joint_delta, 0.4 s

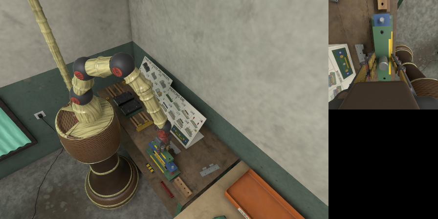R joints 43 23 36 97 2 24 33, 403 -346 990, 0 2 -100, -98 -22 0, 45. Torso joints 415. Base. Camera 113 -937 2173, 29 58 -76, 91 -41 3

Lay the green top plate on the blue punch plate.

R501505502497503498496490 B500500500
